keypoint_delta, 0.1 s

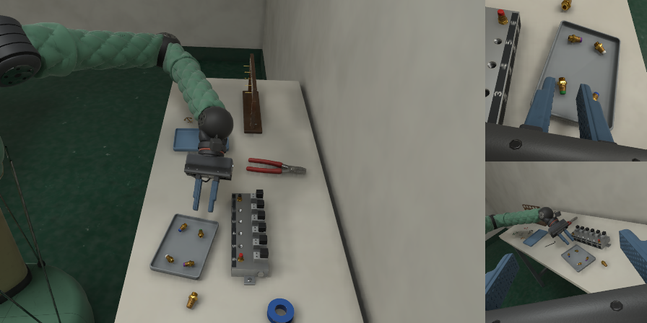R -357 335 261, 64 19 74, 74 9 -67, 110. L -60 695 699, -10 62 -78, -99 0 12, 25. Camera 1563, 3 62 78, 100 -5 0

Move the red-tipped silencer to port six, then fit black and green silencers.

R500500500501501500500501499 L471513497544492482545492503
